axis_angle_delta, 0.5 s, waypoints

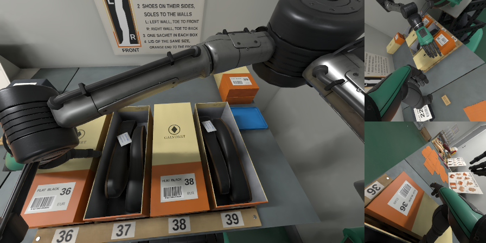R 305 244 99, 24 2 -97, 3 100 3, 96, tips -3 -20 115, 24 136 104, 3 117 117, -15 118 114, -29 119 90. L 369 467 262, 12 28 -95, -8 96 27, 30, tips 15 -24 124, 21 -69 125, 4 -69 125, -12 -70 121, -28 -72 109. Base. Head -5 41. Camera 175 -7 408, 60 -6 -80, -8 -100 2

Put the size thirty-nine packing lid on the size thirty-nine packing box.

right position: 0.2 -0.3 1.5; thumb: 1.8 -0.7 -0.1; index: -0.3 -1.5 1.0; middle: 0.1 0.3 0.0; ring: 0.1 0.3 -0.1; little: 0.0 -0.1 0.1
left position: 0.0 0.0 0.0; gripper: 3.0; thumb: 0.0 0.1 0.0; index: 0.0 0.0 0.0; middle: 0.0 0.1 0.0; little: 0.0 0.0 0.0
base: 0.0 0.0 0.0
